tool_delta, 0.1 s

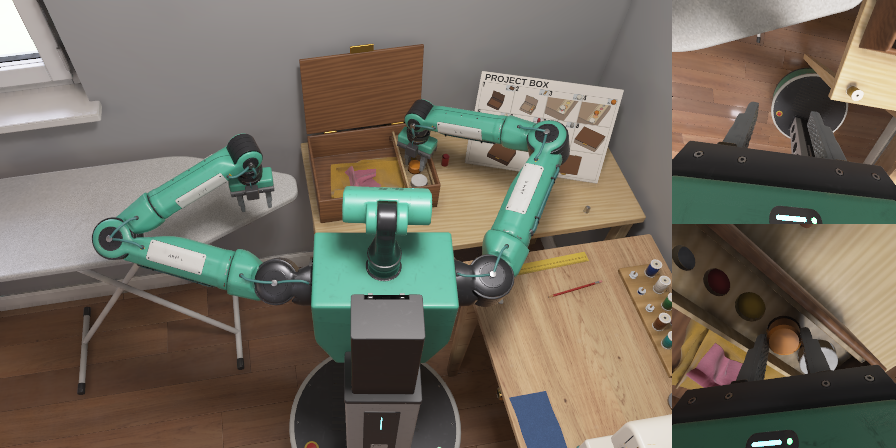R 207 1535 1313, 1 100 0, 85 -1 -52, 38. L -248 1375 1042, 0 100 0, 99 -1 16, 60. Base. Camera 2430, -2 82 58, 100 3 0

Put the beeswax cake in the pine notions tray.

R500500508500500500490 L500500500500500500500 B500500500
